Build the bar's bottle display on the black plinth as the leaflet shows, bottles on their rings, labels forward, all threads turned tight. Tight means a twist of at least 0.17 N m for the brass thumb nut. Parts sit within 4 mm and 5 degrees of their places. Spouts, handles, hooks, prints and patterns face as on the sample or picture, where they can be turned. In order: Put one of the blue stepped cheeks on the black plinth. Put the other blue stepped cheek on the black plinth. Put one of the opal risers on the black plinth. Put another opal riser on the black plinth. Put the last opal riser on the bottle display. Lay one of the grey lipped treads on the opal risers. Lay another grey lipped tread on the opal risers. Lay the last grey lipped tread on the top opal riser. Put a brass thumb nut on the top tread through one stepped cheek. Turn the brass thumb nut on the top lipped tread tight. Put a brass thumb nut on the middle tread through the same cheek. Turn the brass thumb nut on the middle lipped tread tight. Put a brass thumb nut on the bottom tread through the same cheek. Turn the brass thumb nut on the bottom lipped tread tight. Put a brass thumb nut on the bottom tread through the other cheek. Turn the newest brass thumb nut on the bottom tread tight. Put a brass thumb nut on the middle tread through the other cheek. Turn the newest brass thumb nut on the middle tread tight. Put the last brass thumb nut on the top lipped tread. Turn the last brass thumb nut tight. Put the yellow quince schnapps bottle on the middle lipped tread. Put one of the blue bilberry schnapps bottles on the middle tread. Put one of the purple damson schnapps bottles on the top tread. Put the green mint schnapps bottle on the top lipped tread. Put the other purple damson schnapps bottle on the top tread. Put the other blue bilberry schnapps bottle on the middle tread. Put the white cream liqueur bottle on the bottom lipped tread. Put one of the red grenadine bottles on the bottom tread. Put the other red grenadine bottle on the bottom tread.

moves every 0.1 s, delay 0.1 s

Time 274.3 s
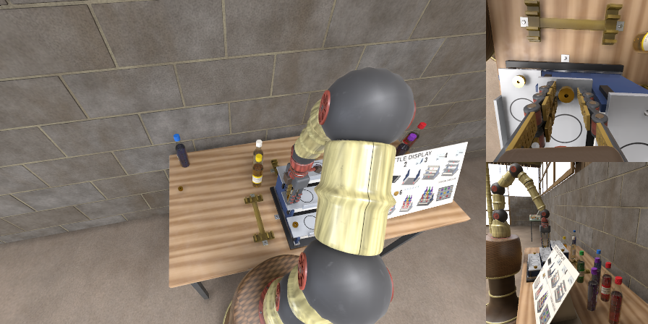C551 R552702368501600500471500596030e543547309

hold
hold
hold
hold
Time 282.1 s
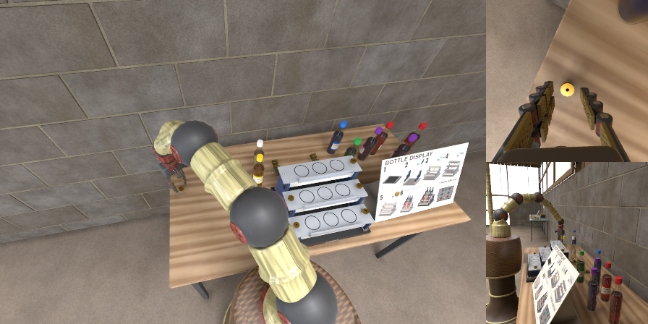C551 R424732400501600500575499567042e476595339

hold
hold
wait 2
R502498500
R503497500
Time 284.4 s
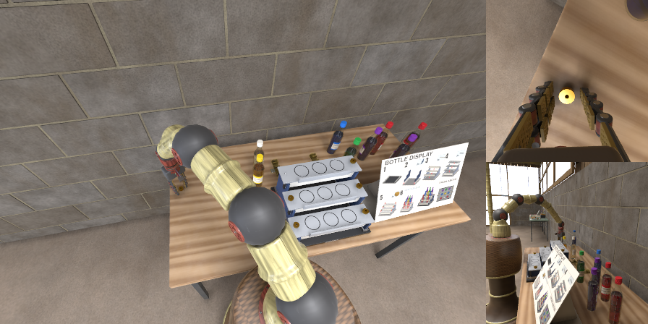C551 R424739401500600500575500567042e475599341

hold
hold
hold
hold
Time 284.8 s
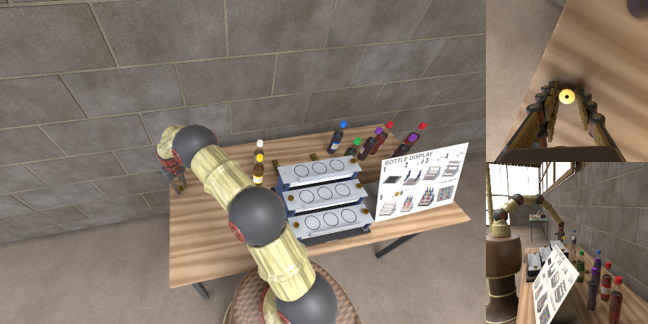C551 R424739401500600500575500567023e475599341

hold
hold
hold
hold
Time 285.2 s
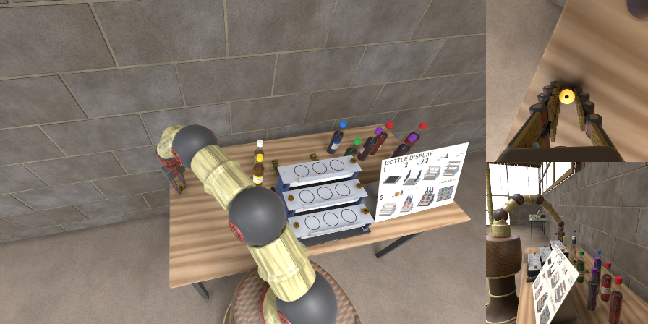C551 R424739401500600500575500567022e475599341

hold
hold
R504492499
R509485499500498500500
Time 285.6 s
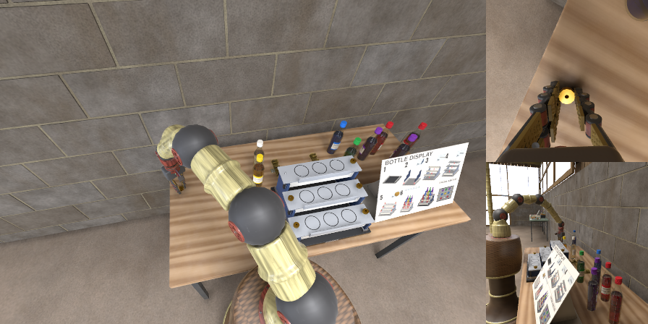C551 R424739401500600500575500567022e475599341

R521476498500494500500
R535471495500490500500
R547467494500484500500
R554466494500479500500
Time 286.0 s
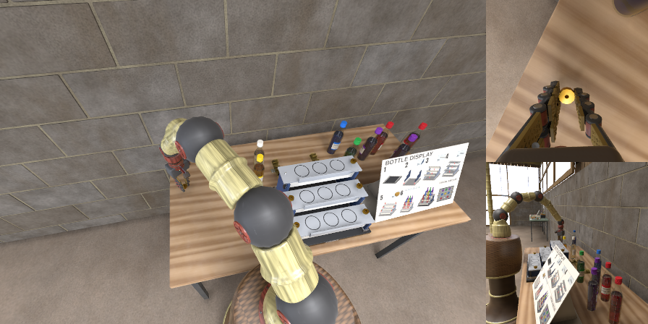C551 R432731400500600500569500572022e481590338

R556468494499476499500
R556469494499474499500
R556471494500471499500
R556471494500470499500
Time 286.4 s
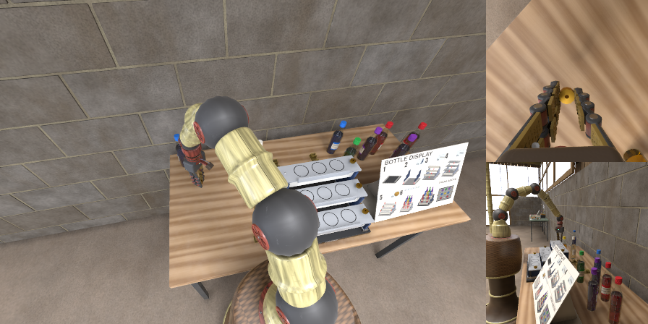C551 R454718398499600500541500591022e495574334

R555472493500469498500
R555473494500468499500
R555473494499467499500
R555473494499467499500
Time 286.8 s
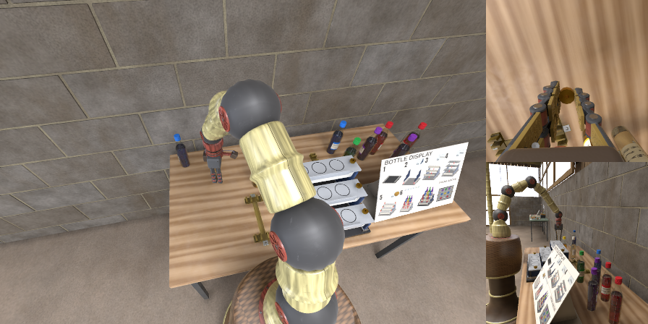C551 R477707395499600501497499600022e509562328

R555474494500468499500
R555474494500468499500
R555474494500468499500
R555475494500468499500
